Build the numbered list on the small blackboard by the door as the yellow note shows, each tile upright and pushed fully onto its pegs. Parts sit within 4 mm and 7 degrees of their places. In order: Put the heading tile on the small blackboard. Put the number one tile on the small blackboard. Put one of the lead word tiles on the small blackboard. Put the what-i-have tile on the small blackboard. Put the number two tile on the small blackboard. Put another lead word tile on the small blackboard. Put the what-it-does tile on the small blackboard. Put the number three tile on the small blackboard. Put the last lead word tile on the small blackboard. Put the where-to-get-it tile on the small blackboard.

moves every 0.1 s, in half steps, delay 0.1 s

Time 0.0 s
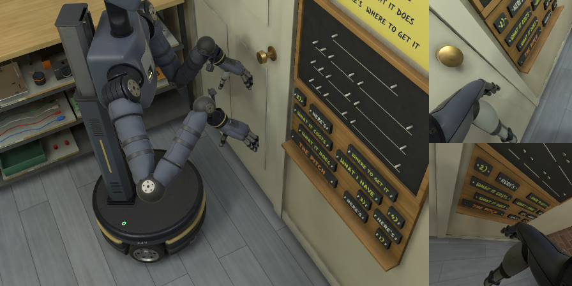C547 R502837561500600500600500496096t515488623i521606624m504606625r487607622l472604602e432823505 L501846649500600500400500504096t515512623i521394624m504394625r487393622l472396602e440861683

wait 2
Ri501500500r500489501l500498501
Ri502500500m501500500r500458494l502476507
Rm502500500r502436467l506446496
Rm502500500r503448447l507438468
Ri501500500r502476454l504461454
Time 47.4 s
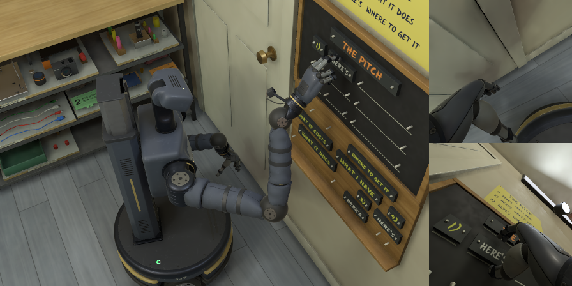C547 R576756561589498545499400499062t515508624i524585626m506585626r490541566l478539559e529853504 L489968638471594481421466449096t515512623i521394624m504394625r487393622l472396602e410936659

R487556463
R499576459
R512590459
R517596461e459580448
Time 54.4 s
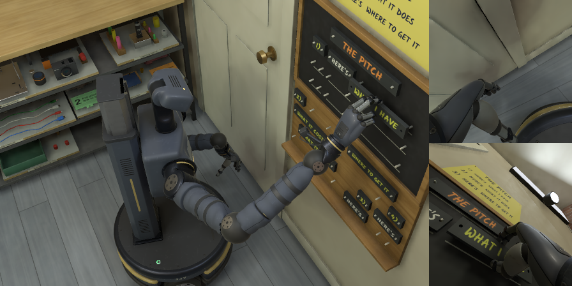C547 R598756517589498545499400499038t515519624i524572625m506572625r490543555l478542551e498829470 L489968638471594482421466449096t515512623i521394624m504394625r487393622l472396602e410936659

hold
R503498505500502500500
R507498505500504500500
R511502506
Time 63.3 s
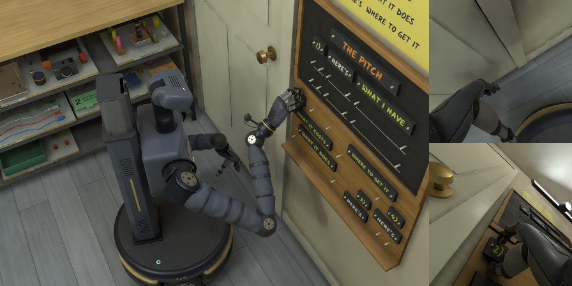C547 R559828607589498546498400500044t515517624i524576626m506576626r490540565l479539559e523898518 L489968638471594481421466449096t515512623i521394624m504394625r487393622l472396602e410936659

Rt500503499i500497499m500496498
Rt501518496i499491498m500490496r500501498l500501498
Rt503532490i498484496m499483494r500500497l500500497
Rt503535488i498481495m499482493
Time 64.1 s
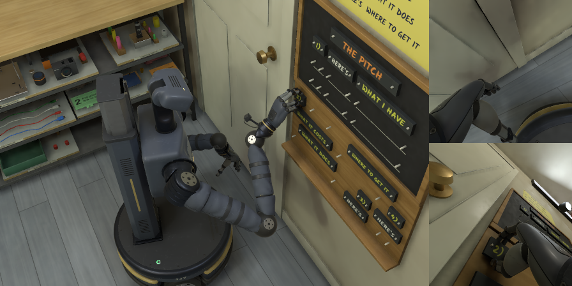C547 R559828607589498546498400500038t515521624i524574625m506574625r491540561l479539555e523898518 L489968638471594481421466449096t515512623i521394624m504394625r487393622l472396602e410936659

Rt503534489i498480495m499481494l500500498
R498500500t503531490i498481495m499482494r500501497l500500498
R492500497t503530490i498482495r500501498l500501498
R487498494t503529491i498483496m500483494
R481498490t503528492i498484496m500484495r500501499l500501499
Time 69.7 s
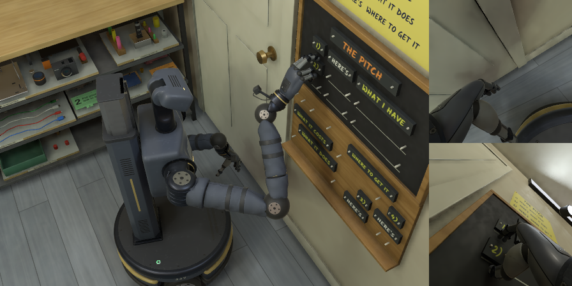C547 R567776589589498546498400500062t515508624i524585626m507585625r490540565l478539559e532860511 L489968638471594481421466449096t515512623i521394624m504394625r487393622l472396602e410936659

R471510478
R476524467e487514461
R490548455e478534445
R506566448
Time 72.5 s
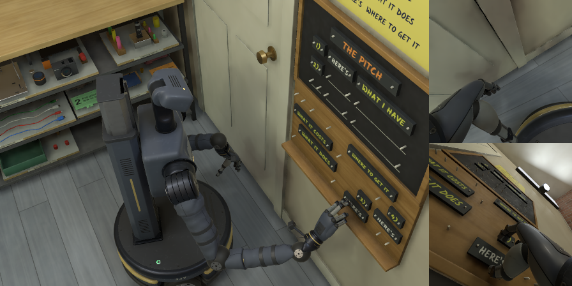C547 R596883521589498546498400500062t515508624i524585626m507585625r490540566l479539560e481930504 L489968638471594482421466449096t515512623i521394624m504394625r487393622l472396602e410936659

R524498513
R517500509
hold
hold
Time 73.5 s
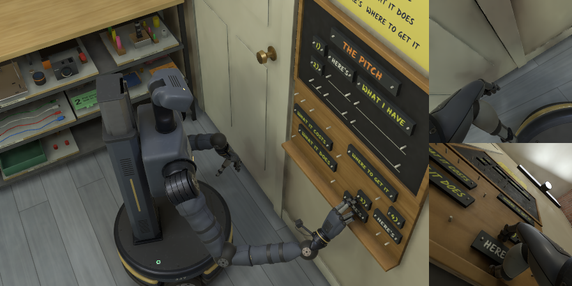C547 R602884523589499546498400500062t515508624i524585626m507585625r490540566l479539560e486929506 L489968638471594482421466449096t515512623i521394624m504394625r487393622l472396602e410936659

Rt500512500i500489500m500488500
Rt500511500i500489500m500489500
Rt500508500i500494500m500501500
Rt500506499i500497499m500497499
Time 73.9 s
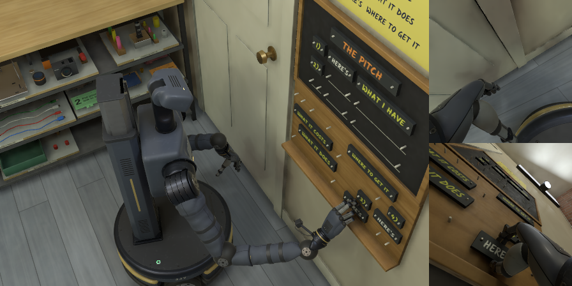C547 R602884523589498546499400499041t515518625i524573626m507574626r490540566l479539560e486929506 L489968638471594482421466449096t515512623i521394624m504394625r487393622l472396602e410936659

Rt502521494i499491497m499490496r500500497l500500498
Rt503533489i498483495m499482494l501500497
Rt503536488i498481495m499481494r500500497
Rt504537487i498479494m499480493r500500497l501501497
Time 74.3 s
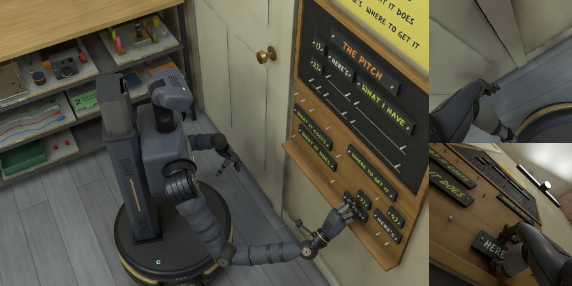C547 R602884523589498546499400499038t515520624i524573625m506573625r490540563l479539558e486929506 L489968638471594481421466449096t515512623i521394624m504394625r487393622l472396602e410936659

Rr500500497
R496498497i498480495l500500498
R491498494t503536487r500500497l500500498
R483498491t503535488i498481495m500482494l500500498
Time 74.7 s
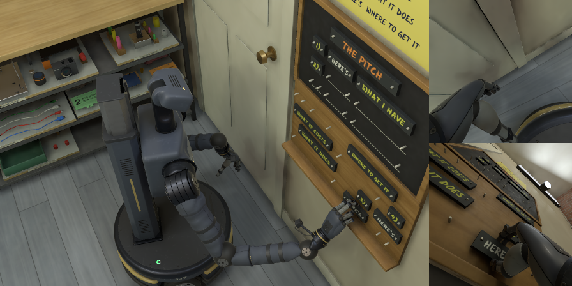C547 R602884523589498546499400499038t515520624i524573625m506573625r490540560l479540555e486929506 L489968638471594481421466449096t515512623i521394624m504394625r487393622l472396602e410936659

R477498490t503533489i498482495m500483494r500501497l500501498
R472498487t503532490i498483496m500484495l500501498
R470498486t503531490
R469482492t503530491i498484496m499485495r499501499
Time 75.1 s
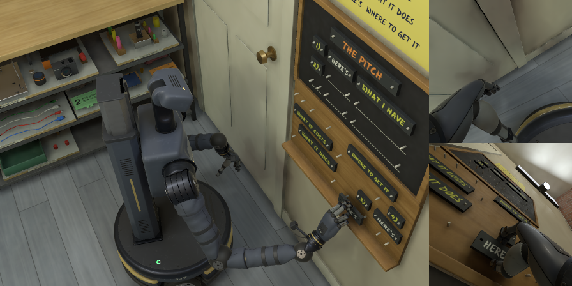C547 R597883520589498546499400499038t515520624i524573625m507573625r490541557l479541552e482930504 L489968638471594481421466449096t515512623i521394624m504394625r487393622l472396602e410936659

R469462502l500501499
R470436517t502529491
R474418528i498485496r500501499
R477406534
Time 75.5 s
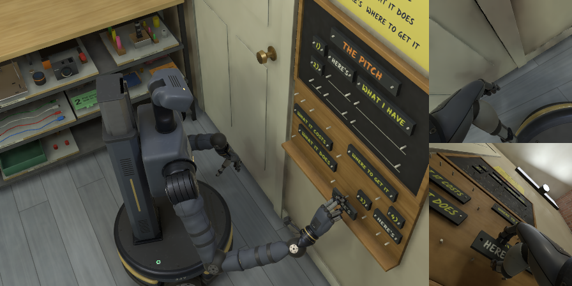C547 R590871523589498546499400499038t515520624i524573625m507573625r490542557l478542551e477929497 L489968638471594481421466449096t515512623i521394624m504394625r487393622l472396602e410936659

R479400537
R481398539t503530491i498484496
R481398539
R481400539
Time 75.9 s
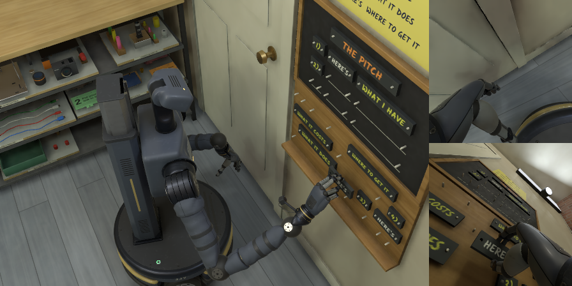C547 R586852530589498546499400499038t515519624i523572625m506573625r490542556l478542551e481923489 L489968638471594482421466449096t515512623i521394624m504394625r487393622l472396602e410936659

R479400537
R479398539
R479398539e548404450
R479398539e546400458
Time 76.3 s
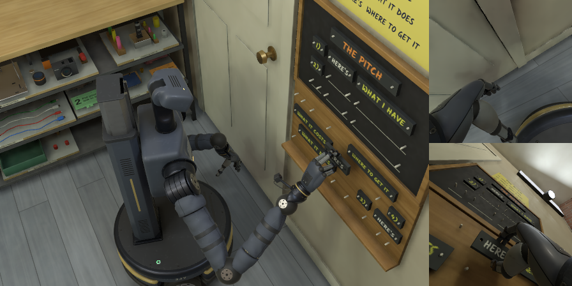C547 R581828539589498546499400499038t515519624i523572625m506573625r490542556l478542551e493902475 L489968638471594482421466449096t515512623i521394624m504394625r487393622l472396602e410936659

R479400537e546400470
R479400537
R481400537
R479398539
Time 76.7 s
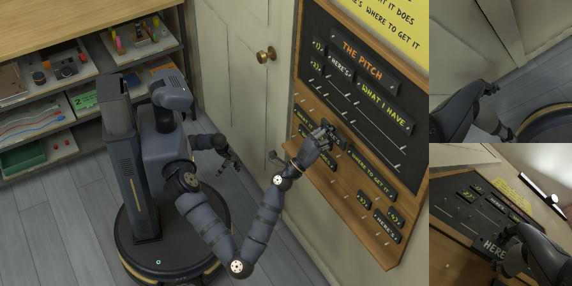C547 R578809546589498545499400499038t515519624i523572625m506573625r490542556l478542551e500886471 L489968638471594482421466449096t515512623i521394624m504394625r487393622l472396602e410936659

R481398539
R483400539
R486404540
R495418540e540436536
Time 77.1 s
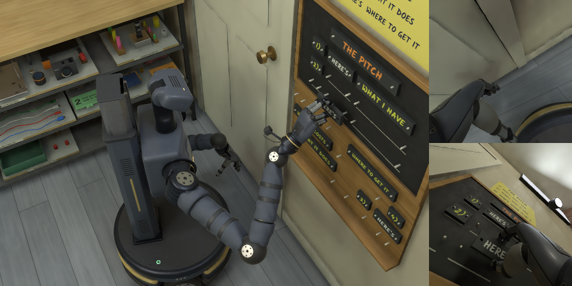C547 R574788554589498545499400499038t515519624i523572625m506573625r490542556l478542551e511869475 L489968638471594482421466449096t515512623i521394624m504394625r487393622l472396602e410936659

R504436535
R512460525
R515482517
R511494508
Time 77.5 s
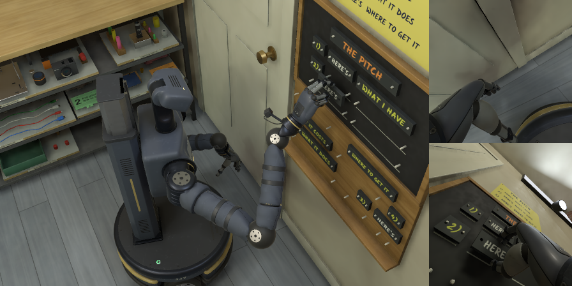C547 R576776561589499546499400499038t515519624i523572625m506573625r490542556l478542551e519858483 L489968638471594482421466449096t515512623i521394624m504394625r487393622l472396602e410936659

R504498503
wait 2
R500498500
R502498502500502500500
R504498503
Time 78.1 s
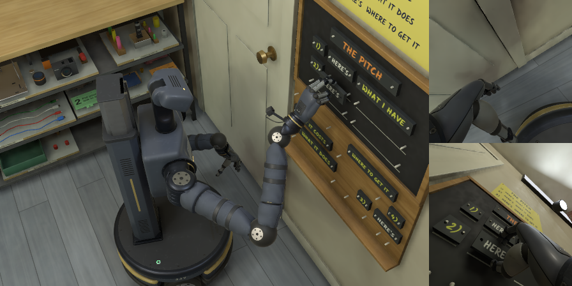C547 R576776561589498546499400499038t515519624i523572625m506573625r490542556l478542551e519858484 L489968638471594481421466449096t515512623i521394624m504394625r487393622l472396602e410936659

R508498503
R509498504
R509500506
R509500506
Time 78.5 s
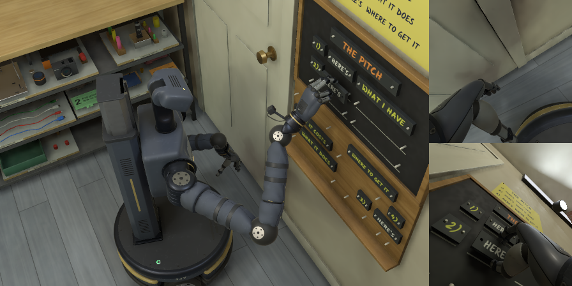C547 R578776562589498545499400499038t515519624i523572625m506573625r490542556l478542551e520858485 L489968638471594482421466449096t515512623i521394624m504394625r487393622l472396602e410936659

R511500506t503532490
R513500506
R509500506
R509500504
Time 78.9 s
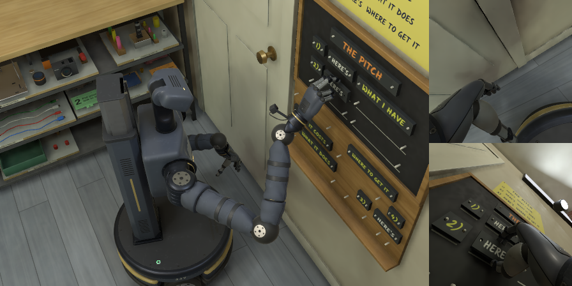C547 R580776563589498545499400499038t515519624i523572625m506572625r490542556l478542551e521858486 L489968638471594481421466449096t515512623i521394624m504394625r487393622l472396602e410936659

R511500506
hold
hold
hold
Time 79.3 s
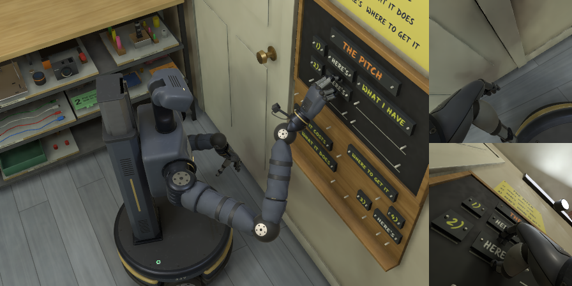C547 R581776564589498545499400499038t515519624i523572625m506572625r490542556l478542551e522858488 L489968638471594482421466449096t515512623i521394624m504394625r487393622l472396602e410936659

hold
Rt501517497i499492499m500492498
R500502500t500499500i500499500m500499500
Rt500498500i500501500m500501500
R498500500t500498500i500503500m500503500
R498500500t500497500i500504500m500504500
Rt500493500i500508500m500508500r500499502l500499501
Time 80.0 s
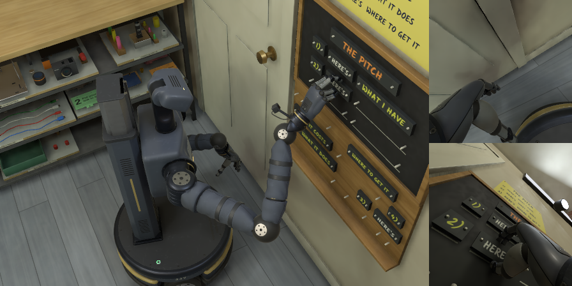C547 R581776564589498545499400499043t515516624i523574625m506574625r490542556l478542551e522858488 L489968638471594481421466449096t515512623i521394624m504394625r487393622l472396602e410936659

R498500498t500491500i500509500m500510500r500497503l500500503
R498500500t500494500r500498506l500499503
Ri500504500m500504500r500499504l501498506
Rr500500503
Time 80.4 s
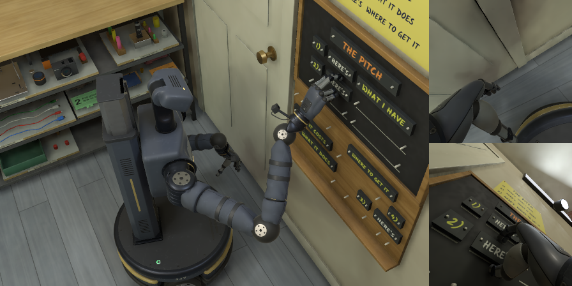C547 R581776564589498545499400499060t515509624i523583625m506584625r490540559l478541553e522858487 L489968638471594481421466449096t515512623i521394624m504394625r487393622l472396602e410936659

R498498500r500500502l500500503
R494498497r500500502l500500502
R489500494t500501500r500500502
R481500490r500500502
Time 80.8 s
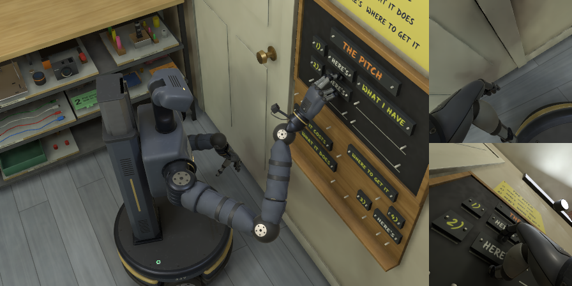C547 R580776564589498545499400499062t515508624i523585625m506585625r490540563l478540558e521858487 L489968638471594481421466449096t515512623i521394624m504394625r487393622l472396602e410936659

R474502487r500500502l501500501
R466514486
R464534487
R468562496e476536473
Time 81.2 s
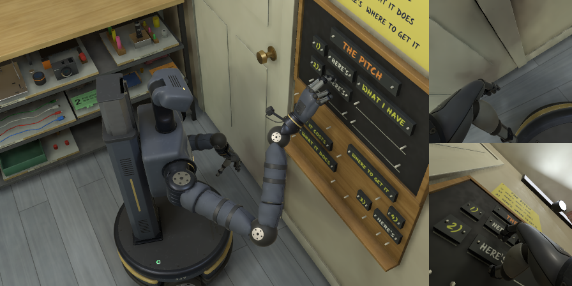C547 R575777561589498545498400499061t515509624i523585625m506585625r490540565l479539559e519859484 L489968638471594481421466449096t515512623i521394624m504394625r487393622l472396602e410936659

R477586506e475554473
R485602514
R490608519
R490610519
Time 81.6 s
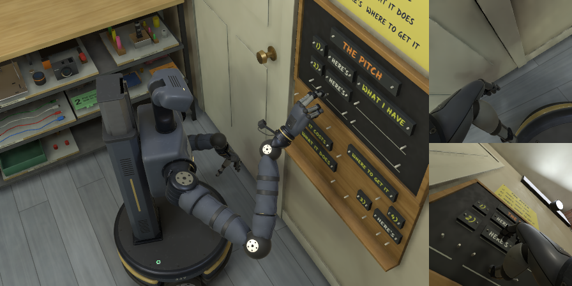C547 R569797562589498545498400499061t515509624i523585625m506585625r490540566l479539560e513875479 L489968638471594481421466449096t515512623i521394624m504394625r487393622l472396602e410936659

R490610519e471582501
R492610519e467580504
R492610519
R492610519
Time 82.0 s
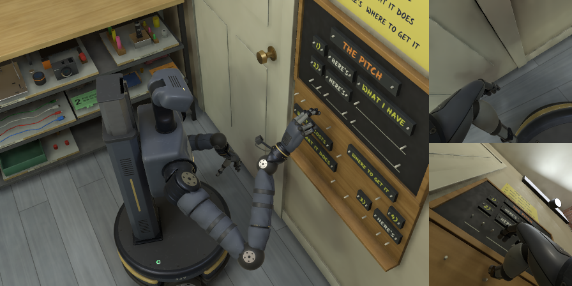C547 R567820566589498545498400499061t515509624i523585625m506585625r490540566l479539560e506893480 L489968638471594481421466449096t515512623i521394624m504394625r487393622l472396602e410936659

R492610519e450588519
R492610519e443584522
R492610521e436584527
R498606522e434582537
